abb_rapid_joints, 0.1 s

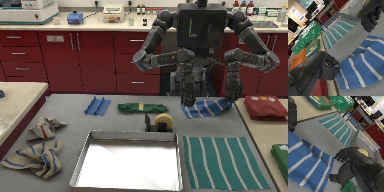R joints 55 25 -51 98 34 -89 43, 536 -101 872, -9 -2 -100, 99 13 -9, 53, tips 15 13 124, 21 81 125, 4 81 125, -12 82 121, -28 84 109. L joints 53 29 -56 107 28 -88 54, 513 100 870, 0 0 -100, -100 5 0, 0, tips 20 -48 121, 24 -60 127, 5 -53 124, -13 -49 122, -27 -51 110. Torso joints 276. Base. Camera 1604 -273 1520, -86 -5 -51, -5 100 0
T_ROB_R: MoveAbsJ [54.7,25.2,-51.0,98.3,33.6,-88.8,42.7], vmax, fine, tool0;
T_ROB_R: g_MoveTo 53.1;
T_ROB_R: Set_thumb [14.8,12.8,124.5];
T_ROB_R: Set_index [21.1,80.9,125.3];
T_ROB_R: Set_middle [4.1,81.0,125.0];
T_ROB_R: Set_ring [-12.4,81.5,121.5];
T_ROB_R: Set_little [-27.5,83.6,109.2];
T_ROB_L: MoveAbsJ [53.5,29.2,-56.2,107.4,28.1,-88.4,54.4], vmax, fine, tool0;
T_ROB_L: g_MoveTo 0.0;
T_ROB_L: Set_thumb [20.1,-47.8,121.1];
T_ROB_L: Set_index [23.9,-59.8,127.2];
T_ROB_L: Set_middle [4.6,-53.0,124.1];
T_ROB_L: Set_ring [-12.6,-49.1,122.0];
T_ROB_L: Set_little [-27.4,-50.7,109.5];
Set_torso [276.0];
Set_base [0.0,0.0,0.0];

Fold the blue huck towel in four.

T_ROB_R: MoveAbsJ [56.3,23.2,-51.1,93.9,36.3,-89.7,40.4], vmax, fine, tool0;
T_ROB_R: g_MoveTo 54.8;
T_ROB_R: Set_thumb [14.9,12.2,124.4];
T_ROB_R: Set_index [21.0,81.0,125.3];
T_ROB_R: Set_middle [4.1,81.5,125.0];
T_ROB_R: Set_ring [-12.4,81.8,121.5];
T_ROB_R: Set_little [-27.4,84.0,109.2];
T_ROB_L: Set_thumb [19.6,-73.9,105.8];
T_ROB_L: Set_index [18.9,-33.5,115.7];
T_ROB_L: Set_middle [4.5,-46.4,120.7];
T_ROB_L: Set_ring [-12.6,-49.0,122.0];
T_ROB_L: Set_little [-27.3,-50.7,109.5];
Set_base [0.0,0.1,0.0];
